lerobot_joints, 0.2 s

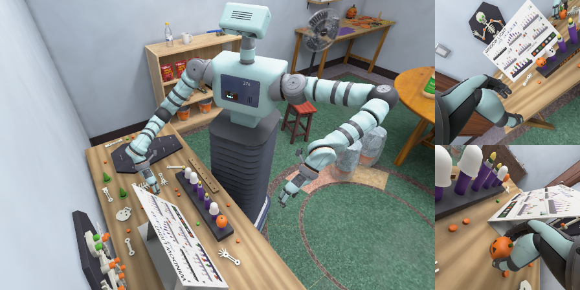R joints 28 34 -19 80 88 -81 -23, 504 -224 83, 0 -1 -100, 50 87 0, 40, tips 12 12 105, 20 65 105, 5 65 105. L joints 59 101 -74 122 89 -36 27, 417 347 252, 0 0 -100, -91 42 0, 45, tips 13 -10 104, 20 -68 106, 5 -68 105. Torso joints 332. Base. Camera 994 382 957, -67 -37 -65, -47 88 -2
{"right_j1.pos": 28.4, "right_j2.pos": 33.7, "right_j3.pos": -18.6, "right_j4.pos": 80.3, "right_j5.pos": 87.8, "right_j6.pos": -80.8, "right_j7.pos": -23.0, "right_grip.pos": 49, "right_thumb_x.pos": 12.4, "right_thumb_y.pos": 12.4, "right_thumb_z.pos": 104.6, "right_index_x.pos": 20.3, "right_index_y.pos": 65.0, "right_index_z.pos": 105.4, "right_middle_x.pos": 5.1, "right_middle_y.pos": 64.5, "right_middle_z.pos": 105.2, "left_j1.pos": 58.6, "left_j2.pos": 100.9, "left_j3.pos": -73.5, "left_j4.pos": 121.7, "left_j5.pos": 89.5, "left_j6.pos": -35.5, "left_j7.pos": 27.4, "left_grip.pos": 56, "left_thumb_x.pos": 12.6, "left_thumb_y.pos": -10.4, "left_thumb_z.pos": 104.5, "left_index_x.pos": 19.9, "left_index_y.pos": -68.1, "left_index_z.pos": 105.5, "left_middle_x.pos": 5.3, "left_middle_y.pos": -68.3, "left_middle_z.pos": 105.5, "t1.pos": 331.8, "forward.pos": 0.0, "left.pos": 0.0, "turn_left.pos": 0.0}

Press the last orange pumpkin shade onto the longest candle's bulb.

{"right_j1.pos": 24.5, "right_j2.pos": 36.4, "right_j3.pos": -18.7, "right_j4.pos": 94.6, "right_j5.pos": 84.8, "right_j6.pos": -83.1, "right_j7.pos": -7.6, "right_grip.pos": 31, "right_thumb_x.pos": 12.5, "right_thumb_y.pos": 16.1, "right_thumb_z.pos": 104.3, "right_index_x.pos": 20.1, "right_index_y.pos": 63.0, "right_index_z.pos": 105.3, "right_middle_x.pos": 5.1, "right_middle_y.pos": 63.4, "right_middle_z.pos": 105.1, "left_j1.pos": 58.6, "left_j2.pos": 100.8, "left_j3.pos": -73.6, "left_j4.pos": 121.6, "left_j5.pos": 89.4, "left_j6.pos": -35.5, "left_j7.pos": 27.5, "left_grip.pos": 56, "left_thumb_x.pos": 12.8, "left_thumb_y.pos": -10.1, "left_thumb_z.pos": 104.6, "left_index_x.pos": 19.9, "left_index_y.pos": -67.6, "left_index_z.pos": 105.7, "left_middle_x.pos": 5.1, "left_middle_y.pos": -68.4, "left_middle_z.pos": 105.6, "t1.pos": 332.0, "forward.pos": 0.0, "left.pos": -0.2, "turn_left.pos": 0.0}
